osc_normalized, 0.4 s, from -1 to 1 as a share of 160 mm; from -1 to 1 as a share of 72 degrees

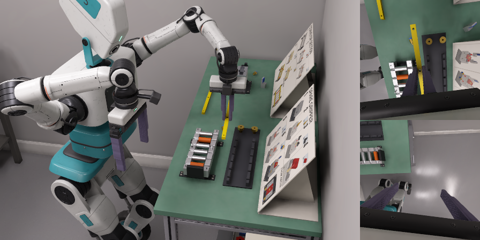R 381 -336 1146, 0 0 -100, 0 -100 0, 128. L 504 155 982, 0 1 -100, 98 22 0, 13. Base. Camera 948 -1203 1956, -35 74 -57, 92 40 -5

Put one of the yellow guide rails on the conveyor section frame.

[0.000, 0.000, 0.000, 0.000, 0.000, 0.000, -1.00, -0.091, -0.554, -0.056, 0.003, -0.002, -0.016, 1.00, 0.000, 0.000, 0.000]
